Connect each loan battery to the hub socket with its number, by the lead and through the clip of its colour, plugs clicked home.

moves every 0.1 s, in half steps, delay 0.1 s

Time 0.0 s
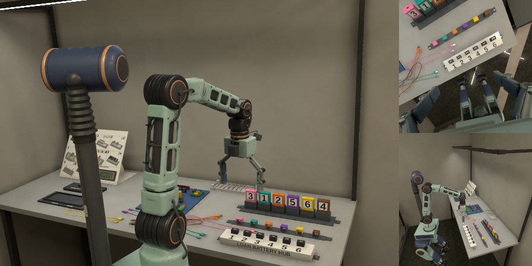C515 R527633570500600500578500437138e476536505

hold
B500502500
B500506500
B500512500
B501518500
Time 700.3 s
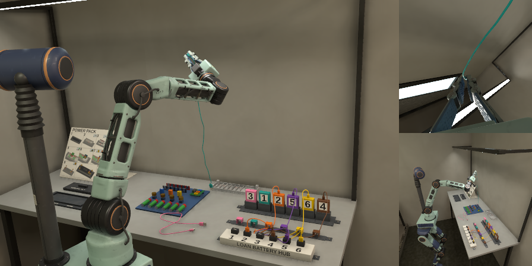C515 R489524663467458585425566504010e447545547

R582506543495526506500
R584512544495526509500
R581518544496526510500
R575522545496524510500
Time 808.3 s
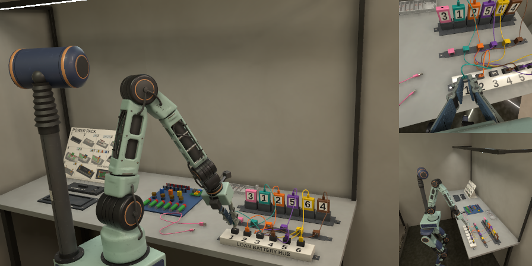C515 R519673588533586538590484458014e452540543

R499506502
R500504500
R502504501
R502504504
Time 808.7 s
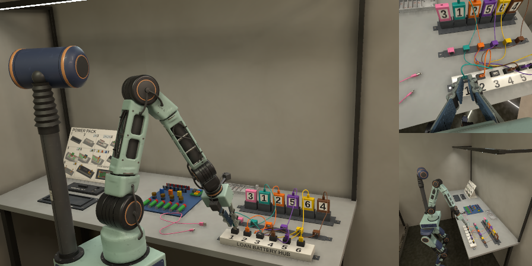C515 R519674589533586538589484458014e452540544

R503504505
R503502505
hold
R499500504
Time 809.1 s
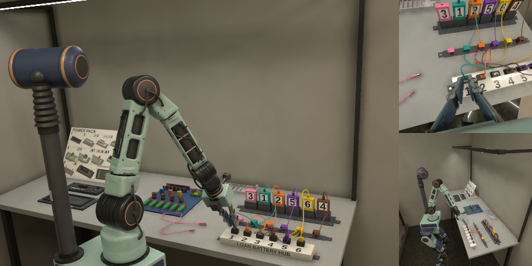C515 R519674589533587537589484458014e452540544

R497502503
R496502505503500500500
R497504500511500502500
R500504497519500506500
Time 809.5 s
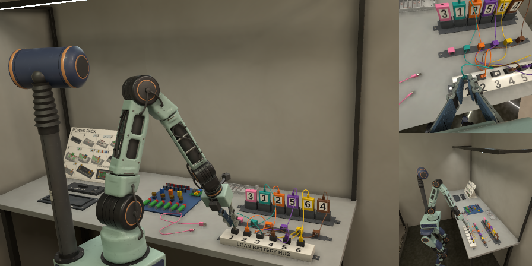C515 R518674589534586539589484458014e453540545

R501506496523500507500
R500506494523500507500
R500506494522500506500
R500508494520500504500
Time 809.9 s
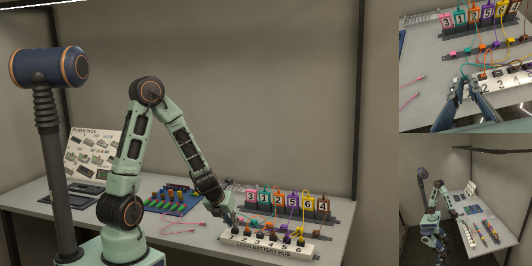C515 R519675588530579554590496456014e459543547

R498508496517500502500
R498508496513500498500
R498508499500500500500
R502508501490500505500
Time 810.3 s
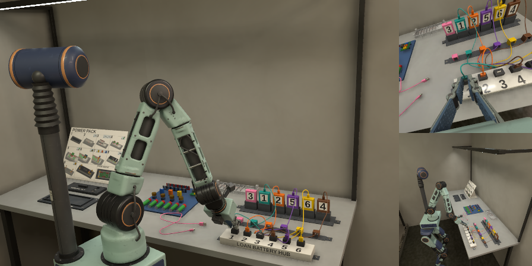C515 R519676587530572563590501456014e464545549

R502510501490500505500
R503512500
R501512498
hold
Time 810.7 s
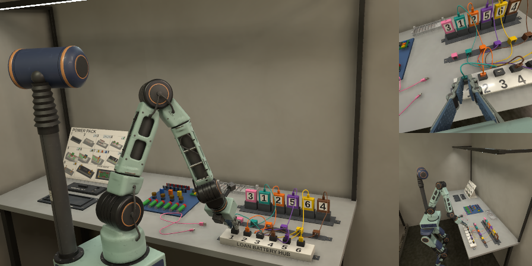C515 R519676587529574561590501457014e463545549

hold
hold
hold
hold
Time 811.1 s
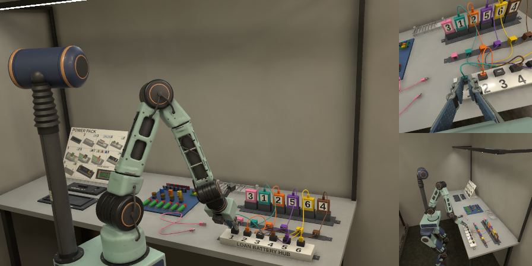C515 R519676587529574561590501456014e463545549

hold
hold
hold
hold
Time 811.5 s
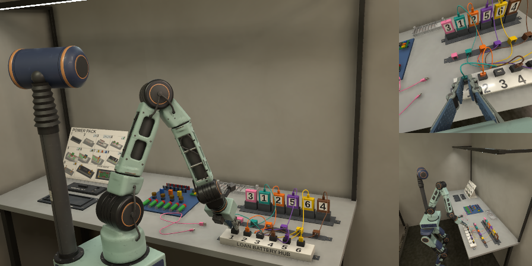C515 R519676587529574561590501456014e463545549

hold
R500516500500500500500
R500520500504500498500
R500524500
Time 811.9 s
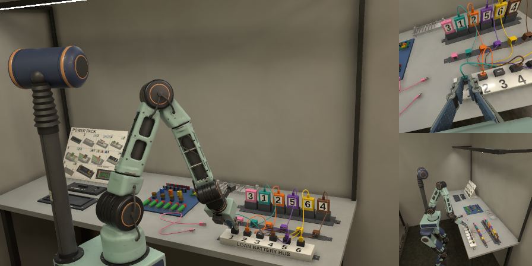C515 R519677587529572562590501457014e465546550

R500526503
R500528503
R500528503
R500526503
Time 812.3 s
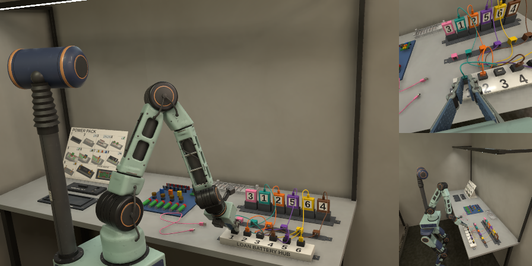C515 R519678587530571564590501456014e467548552

hold
R500520503
R500514503495502503500
R499510502
